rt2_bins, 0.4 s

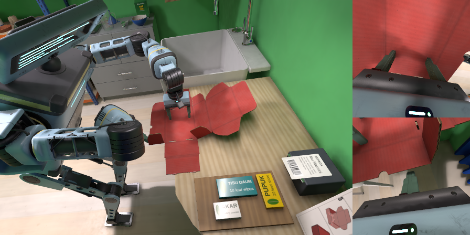R 390 -50 778, 68 -9 -73, -6 -100 6, 0. L 545 43 815, 0 -2 -100, -100 1 0, 79. Base. Camera 597 -631 1460, -7 72 -69, 99 -3 -14

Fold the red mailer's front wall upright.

0 145 128 153 129 122 128 255 128 128 128 128 128 128 70 128 128 128
